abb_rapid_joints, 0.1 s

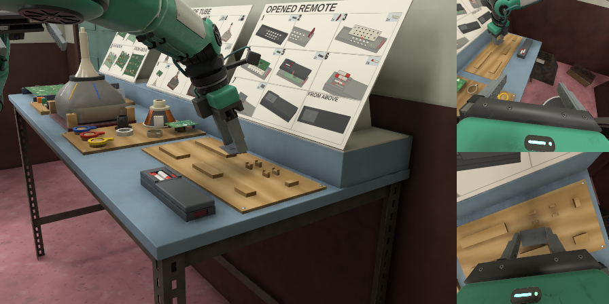R joints 89 30 -104 81 -107 64 58, 749 -173 62, 36 -2 -93, -2 -100 1, 55. L joints 33 35 -21 144 -107 84 1, 412 82 243, 29 -76 -58, -94 -33 -4, 110. Torso joints 556. Camera 397 -886 292, 41 86 -30, 90 -43 0
T_ROB_R: MoveAbsJ [89.4,30.1,-103.6,80.8,-107.1,64.4,58.2], vmax, fine, tool0;
T_ROB_R: g_MoveTo 54.9;
T_ROB_L: MoveAbsJ [33.0,35.1,-20.9,144.0,-106.7,84.1,1.1], vmax, fine, tool0;
T_ROB_L: g_MoveTo 110.0;
Set_torso [555.9];

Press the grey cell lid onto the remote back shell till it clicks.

T_ROB_R: MoveAbsJ [90.5,34.1,-103.8,88.9,-108.5,65.5,60.1], vmax, fine, tool0;
T_ROB_R: g_MoveTo 50.0;
